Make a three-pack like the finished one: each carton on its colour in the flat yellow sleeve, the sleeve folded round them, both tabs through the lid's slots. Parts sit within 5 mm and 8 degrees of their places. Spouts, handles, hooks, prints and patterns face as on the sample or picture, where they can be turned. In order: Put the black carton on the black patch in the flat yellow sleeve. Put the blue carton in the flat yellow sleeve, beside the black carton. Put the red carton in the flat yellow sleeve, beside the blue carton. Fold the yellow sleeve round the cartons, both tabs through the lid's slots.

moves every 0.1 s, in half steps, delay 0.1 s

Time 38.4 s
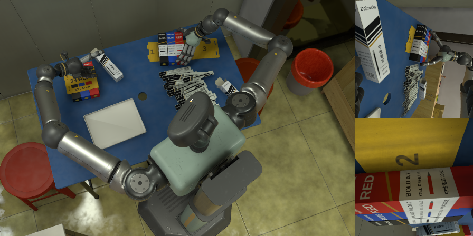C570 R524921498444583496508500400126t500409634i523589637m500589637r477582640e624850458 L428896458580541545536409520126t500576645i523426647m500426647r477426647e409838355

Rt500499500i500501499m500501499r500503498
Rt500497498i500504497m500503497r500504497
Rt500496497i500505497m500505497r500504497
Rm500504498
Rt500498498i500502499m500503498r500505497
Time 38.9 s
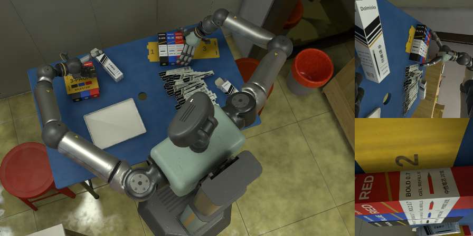C570 R524921498444583496508500400126t500405632i523594634m500593634r477587637e624850458 L428896458580541545536409520126t500576645i523426647m500426647r477426647e409838355

R501490498i500501499m500502499r500507497 L499492497
R501472498t500497497i500504498m500504498r500509496 L498478496
R499456497502496501500t500503502i500497501m500497502r500499501 L494470494
R495450497508484503500t500506506i500493505m500492506r500492506 L490476494
R488450497515468507500t500510509i500488508m500488508r500489507 L490490494
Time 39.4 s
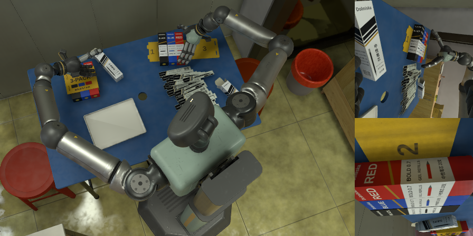C570 R524914498444583496510502401126t500405631i523594634m500594634r477593635e625849458 L427891458580541545536409520126t500576645i523426647m500426647r477426647e409836354

R481462497522448510500t500511508i500488508m500490506r500490506 L492510495
R474468500529434514500t500512508i500489508m500491506r500490506 L495518497
R468468501534430517500t500512507i500489507m500491506r500490506
R467466500535430520500t500513506i500488505m500489506r500489505 L499500497
R465466499535430523500t500513504i500487503m500488504r500489503
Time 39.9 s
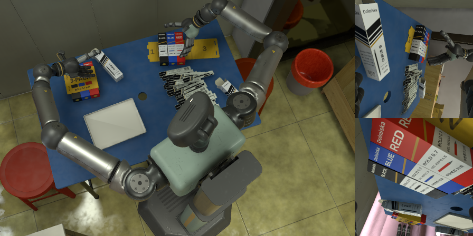C570 R516903498439577483562533429126t500421643i523576645m500578644r477577645e617847462 L426893458580541545536409520126t500576645i523426647m500426647r477426647e409838355

R462470500537432524500i500488501m500488502r500489502e456488521
R460474500538434526500i500490500m500490501r500490501e455484519
R458480502538436529500t500501500i500491500m500490500r500491500e453490518
R460490500539438532500t500502500i500490500m500490500r500490500
R461498499537442531500t500505500i500495500m500489500r500489500
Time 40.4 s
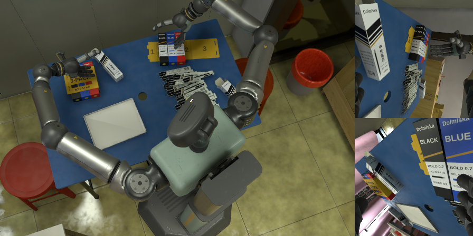C570 R505898499435570470574567493113t500430645i523559647m500561647r477560647e606844467 L425893458580541545536409520126t500576645i523426647m500426647r477426647e409838354

R467506500532450528500t500509500i500495500m500496500r500495500
R477510499527460524500t500511500i500495500m500495500r500495500
R487508499520474517500t500511499m500496500
R492504497511484512500t500505500i500499500m500499500r500499500
Rt500505500i500495500m500495500r500495500
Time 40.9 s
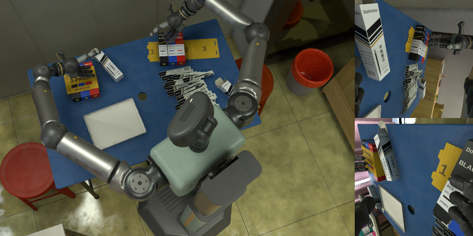C570 R499900499433564463556577531093t500443645i523553647m500553647r477553647e599844469 L426893458580541545536409520126t500576645i523426647m500426647r477426647e409838354

R499500497t500499500i500499500m500499500r500499500
Rt500502500
Rt500504500i500499500m500499500r500499500
Rt500511500i500495500m500495500r500495500
Rt500502500i500501500m500501500r500501500
Rt500500499r500502500 L500498496
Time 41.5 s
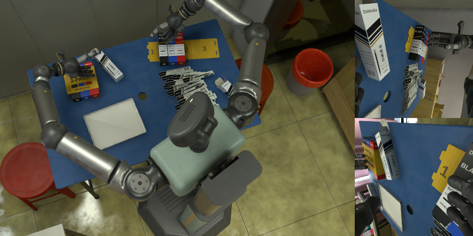C570 R499900499433564463556577531084t500448646i523549647m500549647r477549647e599844469 L425893458580541545536409520126t500576645i523426647m500426647r477426647e409838354

Rm500503500
hold
L499498497
hold
hold
B500500494
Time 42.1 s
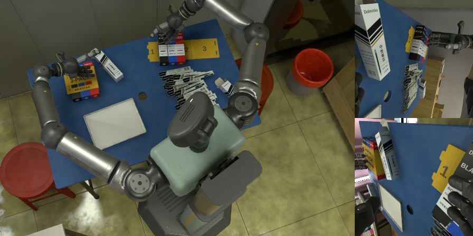C570 R499900499433564463556577531088t500446645i523551647m500552647r477552647e599844469 L425893458580541545536409520126t500576645i523426647m500426647r477426647e409838354

B500500480
B501500464
B501500451
B502500440
B502501433
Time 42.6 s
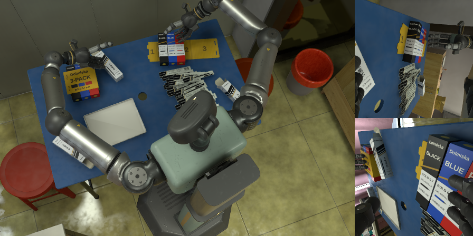C570 R523900504428564473560577523088t500446645i523551647m500552647r477552647e618844460 L444894474585541533538409515126t500576645i523426647m500426647r477426647e413838374

B502501431
B501500433
B501500439
B501500449
B501500462
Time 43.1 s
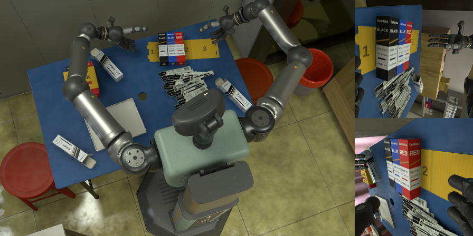C570 R561900504424564489563577509088t500446645i523552647m500552647r477552647e641844442 L477893492590541513541409506126t500576645i523426647m500426647r477426647e422838400

B500500478
hold
hold
hold
hold
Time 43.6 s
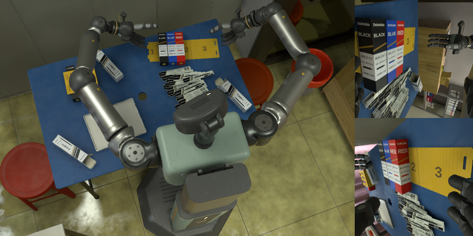C570 R569900503423564494564577506088t500446645i523552647m500552647r477552647e648844435 L485893496591541508541409503126t500576645i523426647m500426647r477426647e428838408

hold
hold
hold
R480504494 L499514494
R459512493 L500534493
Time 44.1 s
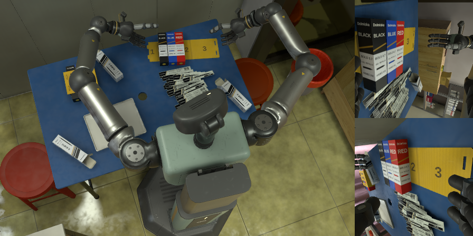C570 R568900503423564494564577505088t500446645i523552647m500552647r477552647e648845435 L485895496591541508541409503126t500576645i523426647m500426647r477426647e428839409

R435522490 L501548491500498500500
R418528488 L499550490
R410532485 L500546488
R408532484 L501540491
R411528486 L502530494
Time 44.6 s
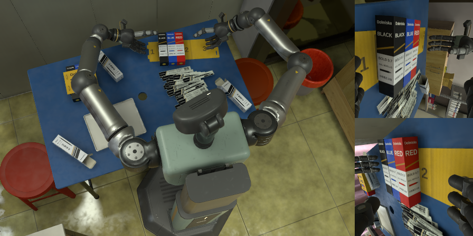C570 R546909500424564493564577505088t500446645i523552647m500552647r477552647e640851440 L485908494591541509541409504126t500576645i523426647m500426647r477426647e429846409

R416524487 L502522497
R422520488 L504518498
R434516489 L504514498
R454508494 L508506498
R469504497 L511504498
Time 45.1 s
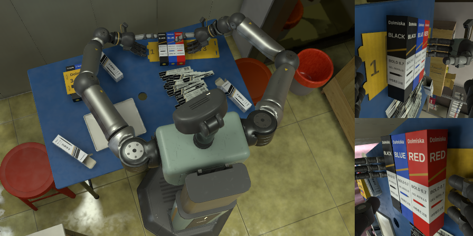C570 R527914498424564493564577505088t500446645i523552647m500552647r477552647e630856444 L486912494591541509541409504126t500576645i523427647m500427647r477428647e430849410

R481502500 Lr500498499
R486500500 Li500498499m500498499
R485498502 L505502496m500497499r500497499
R486498503 Li500497499
R493498500 Lr500496499
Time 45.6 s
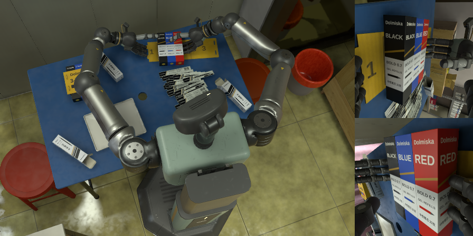C570 R523915499424564493564577505088t500446645i523552647m500552647r477552647e627857446 L487912494590542509541409504126t500576645i523427647m500427647r477428647e430848410

Lm500497499
Li500497499
Lr500496498
Lm500497499
hold
R500500500r500499500 Lm500496498r500496498
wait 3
R520494498
R543492499 Lr500496499
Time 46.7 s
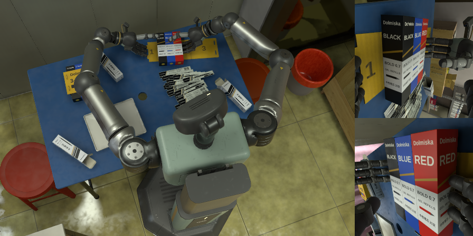C570 R523915499424564493564577505088t500447645i523552647m500552647r477552647e627856446 L487912494591542509541409504126t500576645i523426647m500426647r477427647e430848410

R567490502 L502504497
R582492505 Lr500495498
R593494507 Li500497498r500495498
R599496508
R603498509
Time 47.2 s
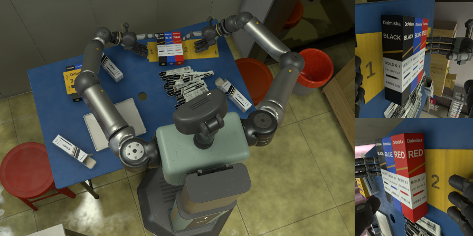C570 R544913501423564494564577505088t500447645i523552647m500552647r477552647e640853440 L487912494591542509541409504126t500576645i523426646m500426646r477427647e430848410

R599498508 Li500497499r500495498
R592500509
R572502506 Lm500496499
R547510501
R519516500
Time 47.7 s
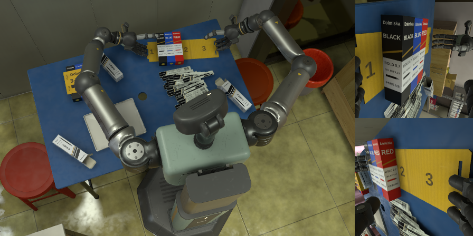C570 R568913503423564494564577505088t500447645i523552647m500552647r477552647e647850435 L487912494590542509542409504126t500576645i523425646m500426647r477426647e430848410

R504520498 Li500498500
R497520498
hold
R498502499 Li500498499
Rr500501500
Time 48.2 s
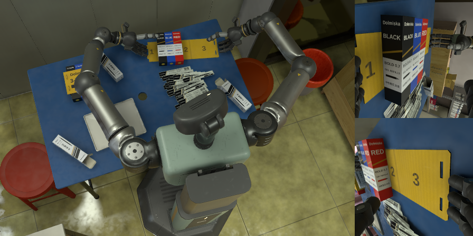C570 R569917503423564494564577506087t500447645i523551647m500551647r477551647e647852435 L487912494590542509542409504126t500576645i523426647m500426647r477426647e430848410

Ri500501500 L500506496499500497500
hold
Lm500496498
R496500500m500502500 L503506495i500498499r500495497
R491500499i500502500 L503504495m500496497
R489500498r500502500 L505504496499498497500
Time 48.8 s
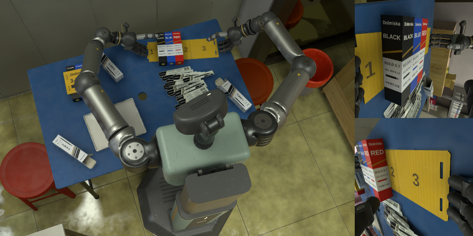C570 R568917503424564494564577506087t500446645i523551647m500551647r477551647e646852436 L487912494591541509541409504126t500576645i523426647m500426647r477426646e430848410

R490500496 Li500499499
R490500496 L504502493r500496499
R489500498 Lm500498499
R489496498 L503500495
R492490497i500501500m500501500 L503496495m500499500r500497499
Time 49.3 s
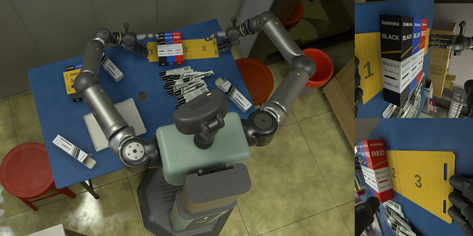C570 R567917503424565494565576505089t500446645i523553647m500553647r477553646e646852436 L487912494591541510541409504126t500576645i523424646m500424645r477425646e430848410

R492482497 L505494496i500501501m500500501
R495476497m500499500 L503492495501498498500m500502502r500499500
R493468496i500498500m500498500r500497501 L503486495i500502501m500503502
R490462496 L505482496i500503502r500502501
R488456497m500497500r500496500 L507482497i500505502r500503501
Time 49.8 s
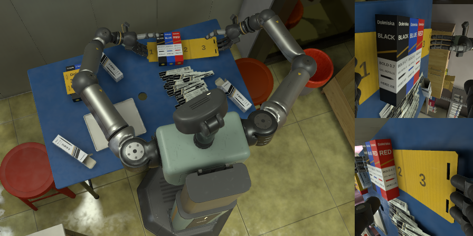C570 R566911503424565494564576505090t500447645i523554646m500554646r477555647e647849436 L488909494591541511541409504126t500576645i523422645m500425647r477421645e429845409

R482450495501498498500i500497500m500497500 L508482498i500506503r500505502
R472450496502498494500m500496500r500495500 L510480499i500508503r500506502
R460448496501500487500 L511480498i500508503r500507503
R448450493502500478500i500497500r500495500 L514484497i500509503r500508503
R439454492504500472500r500494501 L515488498i500509503r500508503
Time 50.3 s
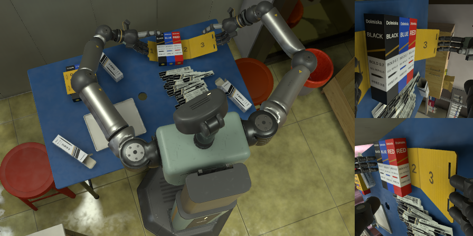C570 R559898502432573494573568506089t500447645i523552646m500553646r477553646e642841439 L490905494590542511542409504126t500576645i523424646m500426647r477423646e428840409

R434462491504500467500m500497501 L513490499i500509503
R430468491504500467500i500498501m500497501e416444539 L513492499i500503501r500508503
R427476492503500466500i500499501r500495501e408430534 L511494498i500497499
R427486492504500464500i500501500e395428528 L508496498r500509503
R430494491504500467500e388432519 L504498498i500496499r500509503
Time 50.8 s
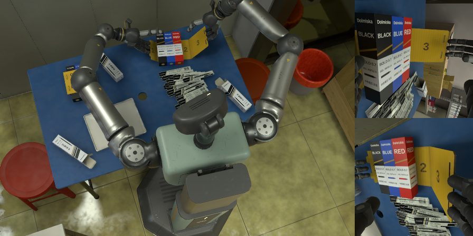C570 R542889500460591496591540508087t500446645i523550647m500551647r477552647e620824448 L491903494590542510542409504126t500576645i523428647m500426647r477425646e429839409

R435500494504500472500i500502500e386440511 L501498498r500508503
R442502494503500476500m500499500e394452503 L499500497r500502501
R455496493505500482500m500501500e412460496 L495498497r500496499
R492492495502500489500m500502500r500502500e459472493 L492494495500500500500r500495498
R531490500r500503500e506486494 L487492494
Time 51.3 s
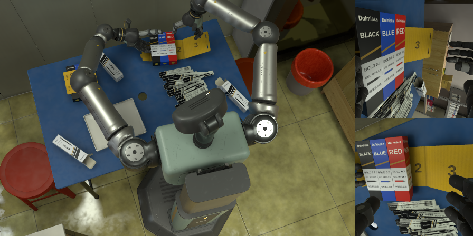C570 R529890499479598498597521509086t500446645i523552647m500550647r477548647e598812449 L490903494591540510540409504126t500576645i523426647m500426647r477430648e428840409

R563492505 L488500497501500503500r500497499
R581496507 L488512497500500504500
R593496507 L488518497500500504500r500499500
R597496507 L488520497500500504500
R598500506 L493522496
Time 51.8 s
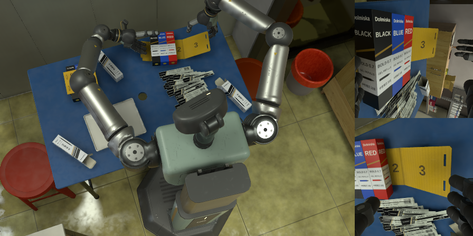C570 R551888502479598498597521509087t500446645i523552647m500551647r477551647e614809445 L486906494590543510543410505126t500575645i523426647m500426647r477426647e428841409

R598504506 L498522496
R596512506499500497500 L499520497
R591522506500500496500 L499516497
R589532505502500494500 L499510497
R582538505500500493500
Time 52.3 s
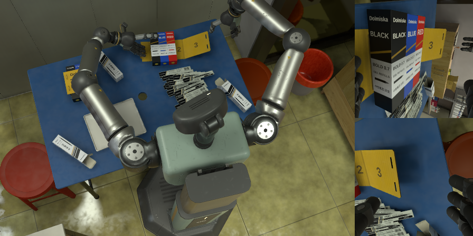C570 R577893504482598498598518509087t500446645i523552647m500551647r477551647e629812441 L485911493589544510544410505126t500575645i523426647m500426647r477426647e429845409

R566550504501500491500
R546564503501500491500
R522572500503500492500
R507574497502500494500 Lm500499499
R499558497502500494500
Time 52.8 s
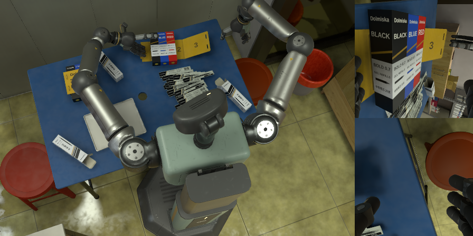C570 R588911505489599499599511509088t500446645i523552647m500551647r477551647e631820442 L485911493589544510544410505126t500575645i523426647m500426647r477426647e429845409

R499540497
R499518497
Lr500499499
hold
hold
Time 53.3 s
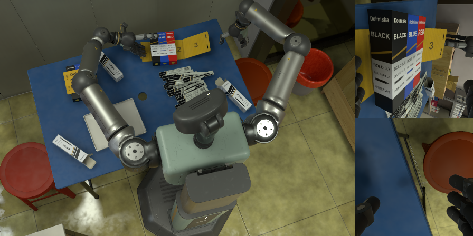C570 R588917505490600499599510509088t500446645i523552647m500551647r477551647e631822443 L485911493589544510544410505126t500575645i523426647m500426646r477426646e429845409

Lm500500501
hold
L497488498
L491476499501500498500r500500501
L484474499
L476480497
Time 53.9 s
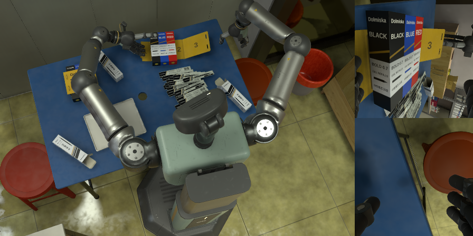C570 R588917505490600499599510509088t500446645i523552647m500551647r477551647e631822443 L484908494590543510543410504126t500575645i523426647m500426647r477425646e428843408

L473488494m500500499r500501500
L471496493499498502500
L480508494
L490516496
L498522496
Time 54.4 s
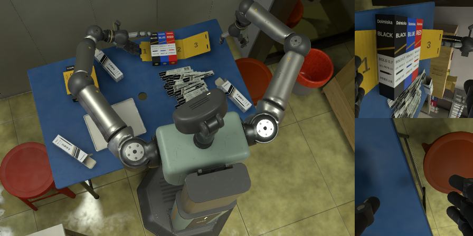C570 R588917505490600499599510509088t500446645i523552647m500551647r477551647e631822443 L478907493589544511544410505126t500576645i523426647m500426647r477426647e426843407

L499518497
L501510498
hold
hold
hold
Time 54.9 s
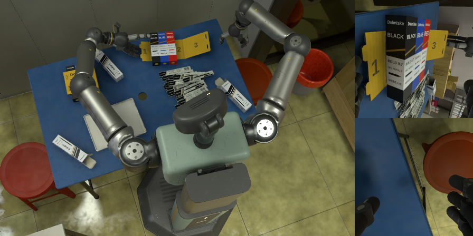C570 R588917505490600499599510509088t500446645i523552647m500551647r477551647e631822443 L477912493589544511544410505126t500576645i523426647m500426646r477426647e427847407

R491502499500500504500t500497501i500503500m500504500r500504500 L502500497
R483506501498500506500t500493501i500506500m500507500r500507500 L507502497
R477508499499500509500t500493500i500506500m500507500r500507500 L508500498
R472506499500500512500 L507494497501500498500
R475504498499500513500i500502500 L504486498500500496500
R476498497499500513500t500499500 L502480497503500492500
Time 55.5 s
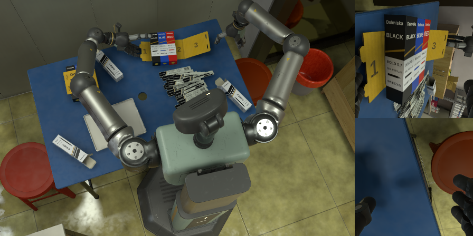C570 R582919505483598498598518509101t500440645i523558647m500558647r477558647e631825444 L479911493590543511543410505126t500576645i523426647m500426646r477426646e427847408

R476494497500500512500 L502478497502500489500
R477492495500500512500 L504476498501500487500
R477490495499498513500 L506478499502500485500
R479486496499498516500 L508478498502500485500
R481484497499500516500 L511480498500502488500
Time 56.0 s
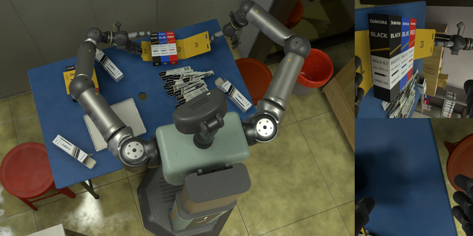C570 R576917505471596497595529510102t500439645i523558647m500559647r477558647e633827443 L480906494594533512532405504126t500576645i523426647m500426646r477426646e425852406

R482486495498502515500 L515480498501500491500
R481486497498500515500 L518488497
R480488494499500513500 L515496498
R482492495501500510500 L513506499
R483494496500500507500 L508512498
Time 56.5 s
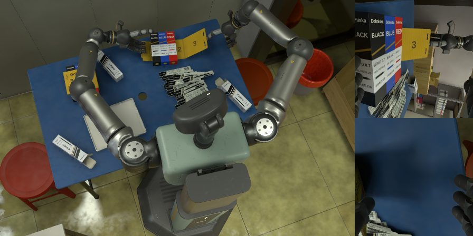C570 R571914504459591496591541509102t500439645i523558647m500559647r477558647e636828442 L483903494595528512527404503126t500576645i523426647m500426646r477426646e426852406

L504510498
R495496497
hold
R499498497
hold
